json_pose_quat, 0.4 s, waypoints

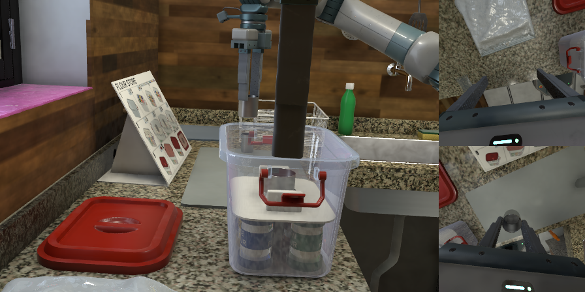R 581 -225 244, 0 -1 -100, -41 -91 1, 49. L 481 556 310, 0 0 -100, 0 -100 0, 128. Base. Camera 485 1005 392, 13 -96 -23, -99 -14 4
{"right": {"position": [0.581, -0.225, 0.244], "rotation": [0.003, 0.978, -0.210, 0.001], "gripper": 0.049}, "left": {"position": [0.481, 0.556, 0.310], "rotation": [0.001, 1.000, 0.001, -0.001], "gripper": 0.128}, "base": [0.000, 0.000, 0.000]}

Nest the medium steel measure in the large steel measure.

{"right": {"position": [0.542, -0.069, 0.283], "rotation": [0.000, 0.978, -0.210, -0.001], "gripper": 0.039}, "left": {"position": [0.480, 0.556, 0.310]}}
